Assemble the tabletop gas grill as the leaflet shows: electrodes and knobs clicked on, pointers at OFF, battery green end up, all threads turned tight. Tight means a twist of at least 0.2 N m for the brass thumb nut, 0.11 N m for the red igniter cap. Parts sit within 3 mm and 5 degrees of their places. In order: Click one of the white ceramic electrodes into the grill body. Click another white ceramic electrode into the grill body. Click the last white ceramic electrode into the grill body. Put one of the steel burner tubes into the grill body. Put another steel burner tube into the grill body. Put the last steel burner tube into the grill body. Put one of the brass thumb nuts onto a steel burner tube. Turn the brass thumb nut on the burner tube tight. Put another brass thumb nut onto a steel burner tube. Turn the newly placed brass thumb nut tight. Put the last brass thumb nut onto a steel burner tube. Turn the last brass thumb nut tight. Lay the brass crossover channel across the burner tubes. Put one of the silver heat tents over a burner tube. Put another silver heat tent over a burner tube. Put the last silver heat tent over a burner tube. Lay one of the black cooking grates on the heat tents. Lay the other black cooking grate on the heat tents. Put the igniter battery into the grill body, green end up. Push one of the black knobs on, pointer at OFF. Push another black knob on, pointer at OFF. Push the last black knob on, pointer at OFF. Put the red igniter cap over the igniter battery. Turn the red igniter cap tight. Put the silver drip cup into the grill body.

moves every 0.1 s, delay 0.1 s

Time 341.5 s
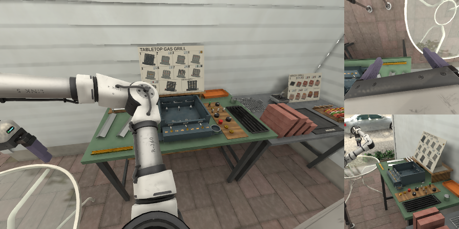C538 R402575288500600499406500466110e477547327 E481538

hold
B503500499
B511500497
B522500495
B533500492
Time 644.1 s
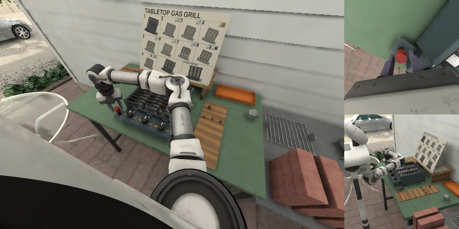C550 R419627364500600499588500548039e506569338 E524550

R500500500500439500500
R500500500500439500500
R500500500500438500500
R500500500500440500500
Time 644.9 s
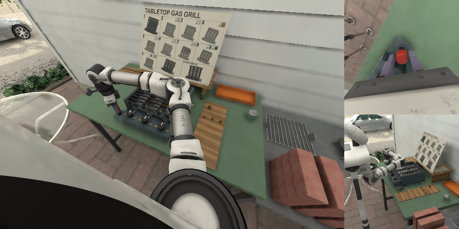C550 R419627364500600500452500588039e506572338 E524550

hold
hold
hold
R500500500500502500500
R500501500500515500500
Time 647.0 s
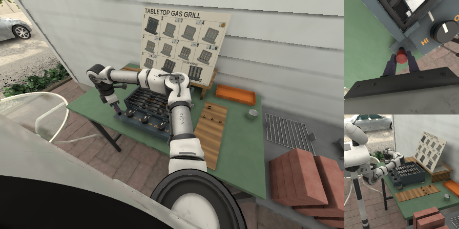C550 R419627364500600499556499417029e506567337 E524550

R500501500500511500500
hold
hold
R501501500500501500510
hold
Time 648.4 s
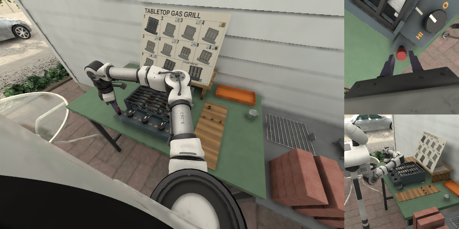C550 R420622364500600499543499410039e506564337 E524550

R530464501500501500500
R545470501500501499531e540488495
R556479501e551492492
R560487501500501500500
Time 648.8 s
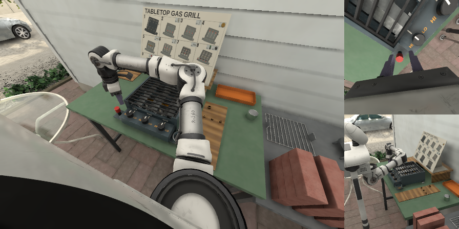C550 R434608364500600500543500410039e517557336 E524550

R563493500
R564496500499501500500
R564499500499502499500
R563500501
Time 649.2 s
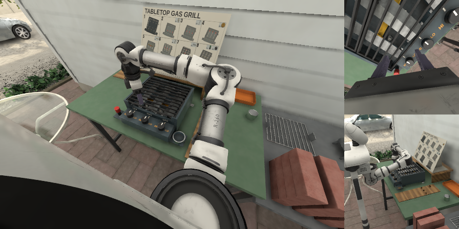C550 R460606365500600500541500409070e540555330 E524550

R562501501500502500500e547506475
R563501500
R563501500500502500500
R563500501
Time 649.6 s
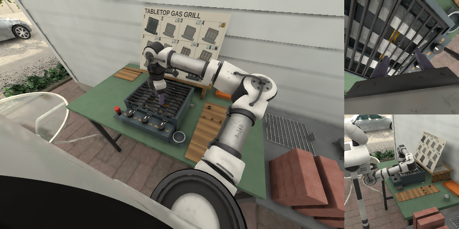C550 R487606366499600500539500408070e561557319 E524550

R563501501499502499500
R563501501
R563501500500502499500e529506467
R563500500e526508468
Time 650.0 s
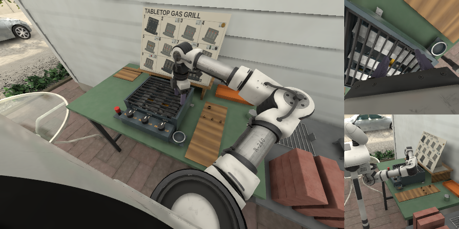C550 R513606366500600499537499407070e576558305 E524550

R563500501500502500500e523506468
R563500501e519506471
R564501500500502499500
R563501500
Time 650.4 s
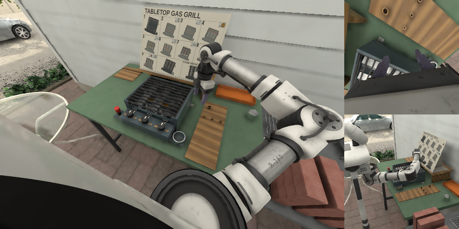C550 R540606367499600500535500406070e586561292 E524550

R563500501500502499500
R563500501
R563501501500502500500
R563501500
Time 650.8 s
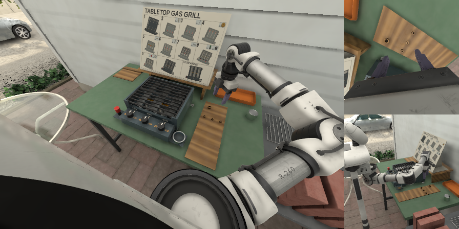C550 R566606368500600500532500405070e591562283 E524550

R563501500500502500500
R563502500
R563505501500502499500
R562509501
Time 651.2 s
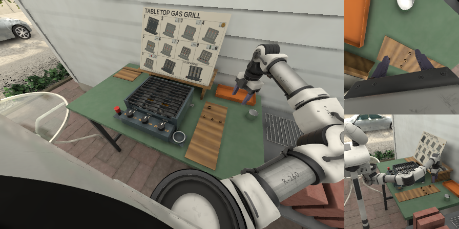C550 R593607368499600500530500405070e593563279 E524550

R560515501500501499500
R556523501
R545532501
R533538501
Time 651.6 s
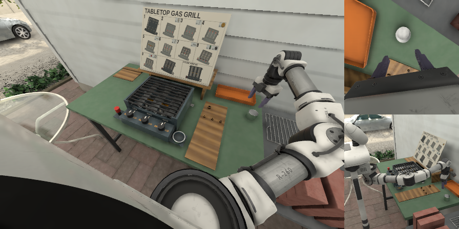C550 R617615369499600500529500404070e592566282 E524550

R519535501
R508527501
R502514501
hold
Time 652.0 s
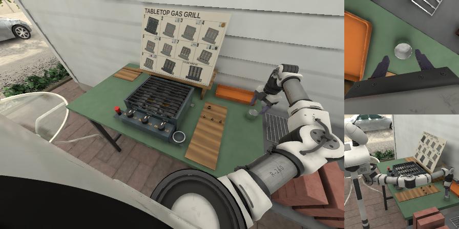C550 R624628369499600500529500404070e591573285 E524550

R500500500
hold
hold
R500509498500501500500
R499519496
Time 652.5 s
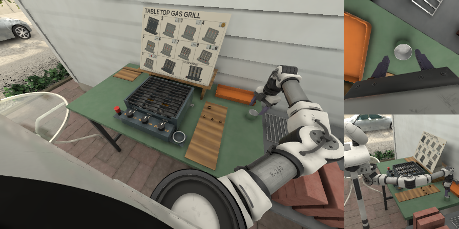C550 R624628369500600500528500404070e592574285 E524550

R499525496
R499523499
R500514500
hold
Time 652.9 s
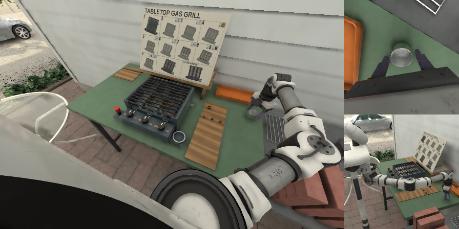C550 R624638368500600500528500404070e592578283 E524550

hold
R500499500500500500497
R500500500
hold
hold
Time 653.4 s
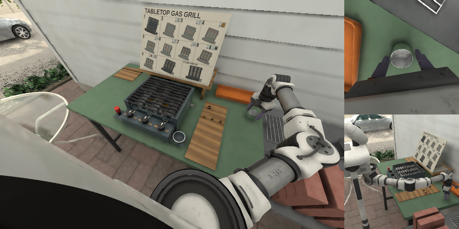C550 R624638368500600500528500404067e592578283 E524550

R500500500500500500497
hold
R500500500500500500497
hold
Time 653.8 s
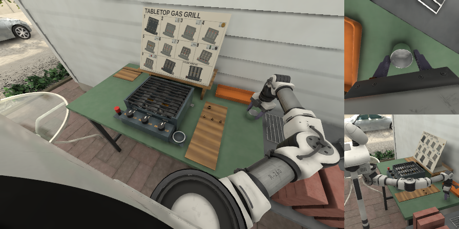C550 R624638368500600500528500404061e592579283 E524550

R500500500500500500497
hold
R500500500500500500497
hold
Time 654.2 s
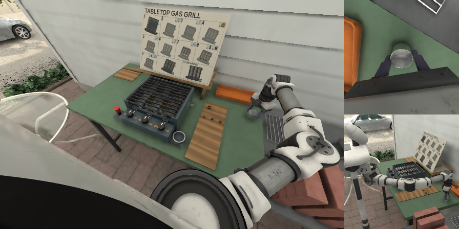C550 R624638368500600500528500404055e592579283 E524550

R500500500500500500497
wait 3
R498494499
R494487497e503497494
R482483492
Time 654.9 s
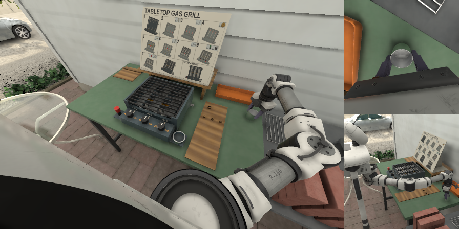C550 R624636367500600500528500404054e592578283 E524550

R470483488
R458481483
R450479480
R445478478
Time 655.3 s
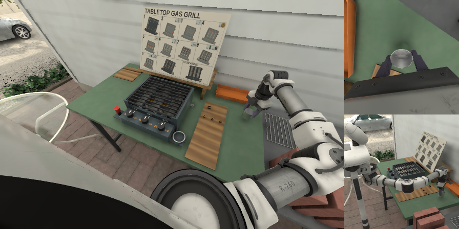C550 R610629361500600500528500404054e596576274 E524550

R443478477
R443479477
R443479478
R443479478
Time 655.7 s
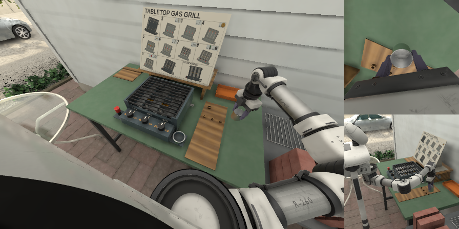C550 R587620352501600500528500404054e598571263 E524550

R443479479e500492494
R443479479
R442480480
R442479480
